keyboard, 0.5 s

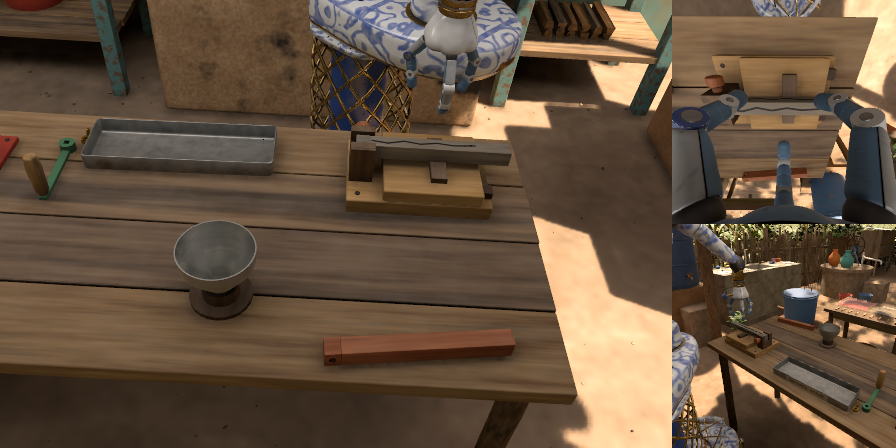R 211 595 929, 0 100 1, 85 0 -53, 82, tips 0 -54 147, 40 23 147, -40 23 147. Base. Camera 1543, 3 71 70, 100 -5 0

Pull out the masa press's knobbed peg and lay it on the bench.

> a82 f11 w12 e39 x33 thumb 0 16 -2 index -17 -10 -5 middle 17 -9 -5
